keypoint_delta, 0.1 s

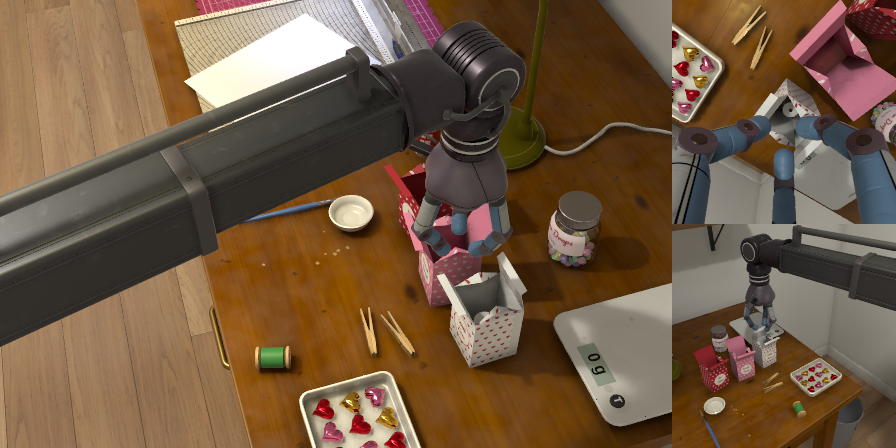R 110 813 690, 0 100 0, 90 0 43, 25, tips 0 -21 147, 17 10 147, -17 10 147. Camera 1005, -3 75 66, 100 4 0

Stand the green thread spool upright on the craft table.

R484500497481500475520500525t500486500i513508500m487508500
